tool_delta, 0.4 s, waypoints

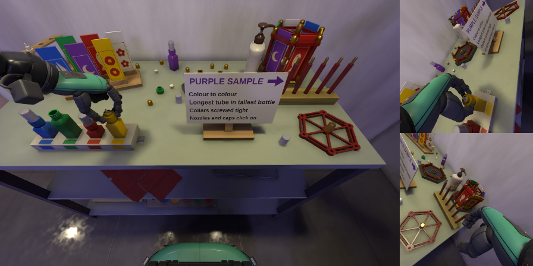R 526 168 368, -1 100 -1, -49 0 87, 38, tips 15 20 124, 23 73 125, 6 73 125, -10 40 66, -21 39 60. L -239 305 297, -1 100 1, -67 0 -74, 21, tips 16 -29 124, 24 -64 125, 6 -65 125, -10 -40 61, -21 -41 55. Base. Head 0 40. Camera 1219, 0 79 61, 100 0 0

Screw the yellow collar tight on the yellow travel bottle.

R500500500500500500501t500500500i500500500m500500500r500500500l500500499 L499500500501500594485t501480494i498510497m500510496r500500497l500500498 B500500500
